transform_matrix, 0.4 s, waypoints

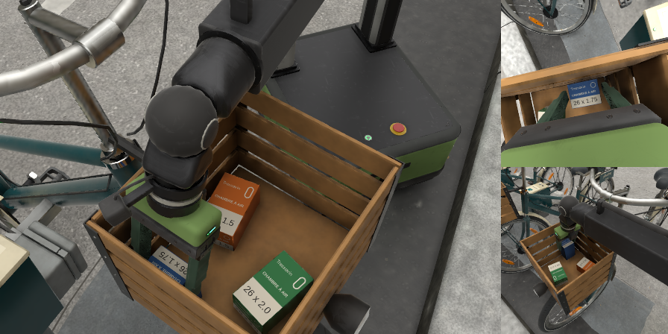R 681 -709 806, 13 -21 -97, -82 -57 1, 76. Camera 1010 -717 1469, -55 21 -81, 34 94 1
matrix: 0.552 -0.823 0.133 0.681 -0.795 -0.568 -0.212 -0.709 0.250 0.011 -0.968 0.806; gripper: 0.076

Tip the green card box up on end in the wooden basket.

matrix: 0.506 -0.856 0.106 0.650 -0.833 -0.517 -0.197 -0.632 0.223 0.012 -0.975 0.805
